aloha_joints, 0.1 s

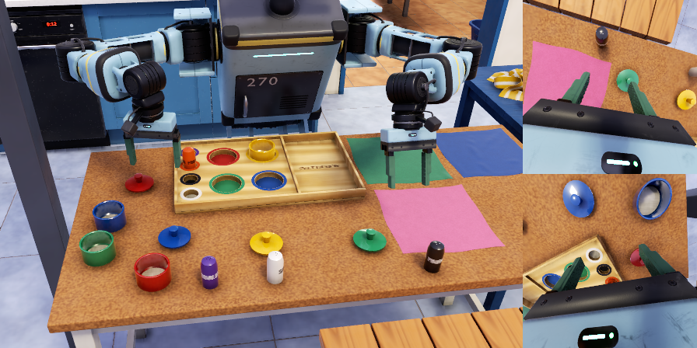R joints 129 67 -89 109 -84 97 -123, 471 -365 158, 1 0 -100, -24 -97 0, 98. L joints 125 37 -88 91 73 -80 55, 648 202 164, 43 0 -90, 0 -100 0, 69. Torso joints 367. Base. Camera 1542 -266 838, -82 12 -57, 15 99 0
[2.173, 0.651, -1.528, 1.580, 1.279, -1.397, 0.953, 0.63, 2.247, 1.175, -1.550, 1.910, -1.468, 1.700, -2.155, 0.89, 0.367, 0.000, 0.000, 0.000]

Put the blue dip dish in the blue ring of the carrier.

[2.173, 0.650, -1.528, 1.580, 1.279, -1.397, 0.953, 0.63, 2.242, 1.183, -1.551, 1.900, -1.474, 1.697, -2.169, 0.89, 0.367, 0.000, 0.000, 0.000]
